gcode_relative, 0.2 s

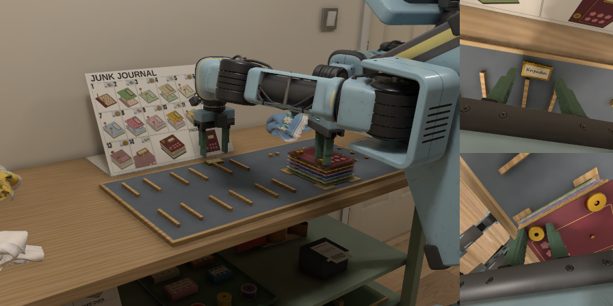R 368 96 86, 0 0 -100, 95 -30 0, 32. L 655 244 54, -2 0 -100, -6 -100 0, 62. Base. Camera -486 1040 514, 76 -57 -32, -59 -81 3

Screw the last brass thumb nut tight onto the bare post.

T1 G91 G1 X-0.1 Y-0.3 Z-0.2 A0.0 B0.0 C0.7 S31.7
